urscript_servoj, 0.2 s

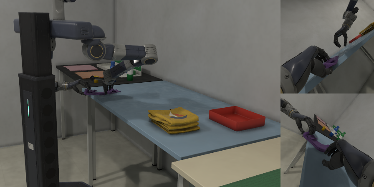R joints 27 82 -128 111 -17 -40 107, 419 53 48, 28 32 -91, 61 67 42, 20, tips 15 29 124, 21 64 125, 4 65 125, -13 65 122, -28 67 109. L joints 85 13 -50 70 102 -98 -100, 414 235 14, 42 -72 -55, -28 47 -84, 30, tips 15 -24 125, 21 -69 125, 4 -69 125, -12 -70 122, -28 -72 109. Torso joints 547. Base. Camera -1016 -1417 564, 75 61 -25, 64 -77 2
servoj([0.4656, 1.4255, -2.2390, 1.9442, -0.3011, -0.7060, 1.8599]) # right
rq_move(201) # right
set_thumb([0.015, 0.029, 0.124]) # right
set_index([0.021, 0.064, 0.125]) # right
set_middle([0.004, 0.065, 0.125]) # right
set_ring([-0.013, 0.065, 0.122]) # right
set_little([-0.028, 0.067, 0.109]) # right
servoj([1.4812, 0.2249, -0.8668, 1.2276, 1.7835, -1.7132, -1.7524]) # left
rq_move(176) # left
set_thumb([0.015, -0.024, 0.125]) # left
set_index([0.021, -0.069, 0.125]) # left
set_middle([0.004, -0.069, 0.125]) # left
set_ring([-0.012, -0.070, 0.122]) # left
set_little([-0.028, -0.072, 0.109]) # left
set_torso([0.547])
set_base([0.000, 0.000, 0.0000])

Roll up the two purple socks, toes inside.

set_index([0.021, 0.065, 0.126]) # right
set_middle([0.004, 0.065, 0.126]) # right
set_ring([-0.013, 0.065, 0.121]) # right
set_little([-0.028, 0.066, 0.110]) # right
servoj([1.4805, 0.2294, -0.8670, 1.2316, 1.7791, -1.7104, -1.7466]) # left
set_thumb([0.015, -0.024, 0.124]) # left
set_little([-0.027, -0.072, 0.109]) # left
set_base([0.000, 0.000, 0.0001])
